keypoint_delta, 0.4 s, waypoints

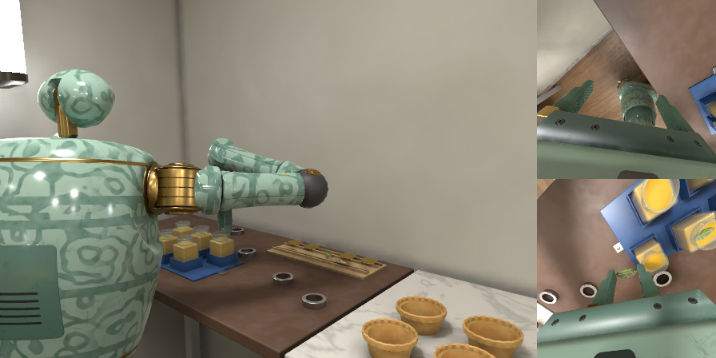R -131 305 1152, 0 100 0, -46 1 89, 37. L -645 281 1298, 1 100 0, 100 -1 -6, 110. Base. Camera 435, 0 14 99, 100 2 0

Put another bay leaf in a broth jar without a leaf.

R403494514508500512489499487 L500500500 B500500500
